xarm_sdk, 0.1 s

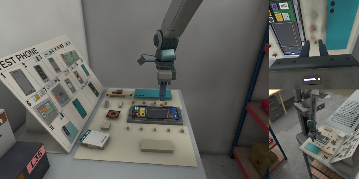R 559 -247 42, 0 0 -100, 34 -94 0, 26. Camera 391 393 390, 37 -82 -44, -91 -41 -1
arm.set_servo_cartesian([558.8, -247.3, 41.6, 179.8, -0.1, 19.8])
arm.set_gripper_position(201)

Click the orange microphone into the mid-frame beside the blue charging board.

arm.set_servo_cartesian([559.3, -245.4, 38.0, 179.8, -0.1, 20.0])
arm.set_gripper_position(170)
